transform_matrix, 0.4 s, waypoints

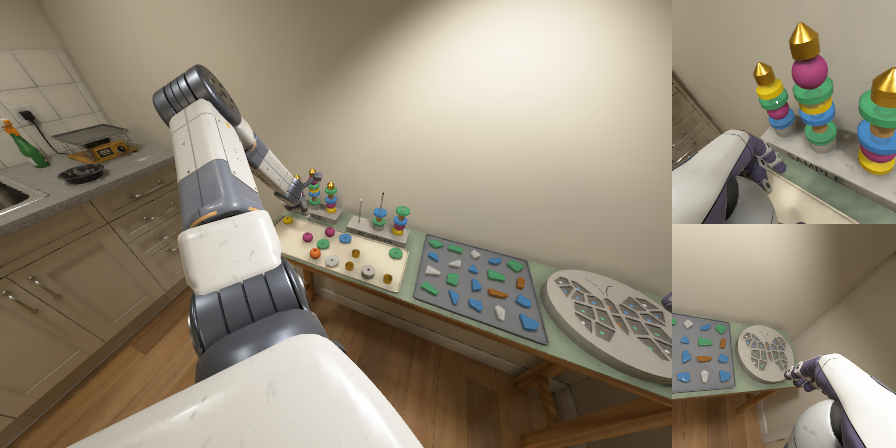R 477 31 423, 0 0 -100, 100 0 0, 96, tips 15 -12 123, 21 106 124, 4 106 125, -13 107 122, -28 104 102. L 305 759 80, 33 1 -94, 4 -100 0, 37, tips 15 -11 124, 15 -83 126, 6 -43 74, -10 -40 66, -22 -39 59. Base. Head 63 40. Camera 89 76 608, 35 68 -64, 89 -46 0
right matrix: 0.001 1.000 -0.001 0.477 1.000 -0.001 0.001 0.031 0.001 -0.001 -1.000 0.423; gripper: 0.096; thumb: 0.015 -0.012 0.123; index: 0.021 0.106 0.124; middle: 0.004 0.106 0.125; ring: -0.013 0.107 0.122; little: -0.028 0.104 0.102
left matrix: 0.944 0.041 0.328 0.305 0.040 -0.999 0.010 0.759 0.328 0.004 -0.945 0.080; gripper: 0.037; thumb: 0.015 -0.011 0.124; index: 0.015 -0.083 0.126; middle: 0.006 -0.043 0.074; ring: -0.010 -0.040 0.066; little: -0.022 -0.039 0.059
base: 0.000 0.000 0.000
head: 1.094 0.694

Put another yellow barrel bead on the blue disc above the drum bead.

right matrix: 0.001 1.000 -0.001 0.477 1.000 -0.001 0.000 0.031 0.000 -0.001 -1.000 0.423
left matrix: 0.942 0.073 0.327 0.244 0.068 -0.997 0.027 0.820 0.328 -0.003 -0.945 0.064; thumb: 0.016 -0.011 0.124; little: -0.021 -0.039 0.059
head: 1.092 0.693
